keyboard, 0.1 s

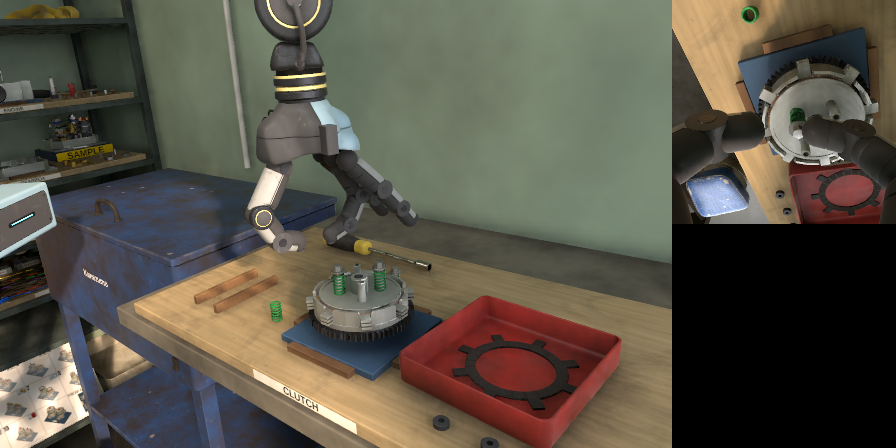R -43 229 603, 0 100 0, 86 0 51, 25, tips 0 -26 158, 30 124 157, 0 23 161, -30 125 157. Camera 371, -2 32 95, 100 7 0

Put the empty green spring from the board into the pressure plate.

> a3 f1 w2 e8
